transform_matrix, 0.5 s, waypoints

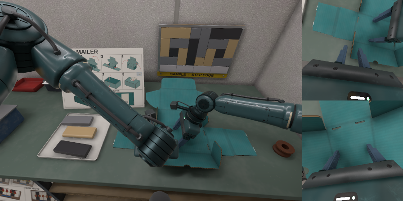R 492 -82 888, 1 39 -92, 100 -1 0, 83. L 381 3 959, 50 0 -86, 0 -100 0, 32. Base. Camera 114 5 1383, 77 4 -63, 5 -100 0
right matrix: 0.004 1.000 0.005 0.492 0.923 -0.005 0.385 -0.082 0.385 0.003 -0.923 0.888; gripper: 0.083
left matrix: 0.863 -0.004 0.505 0.381 -0.005 -1.000 0.001 0.003 0.505 -0.003 -0.863 0.959; gripper: 0.032
base: 0.000 0.000 0.000

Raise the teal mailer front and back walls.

right matrix: 0.004 1.000 0.017 0.492 0.926 -0.010 0.378 -0.082 0.378 0.014 -0.926 0.882
left matrix: 0.864 -0.003 0.504 0.388 -0.004 -1.000 0.001 0.003 0.504 -0.003 -0.864 0.940; gripper: 0.000
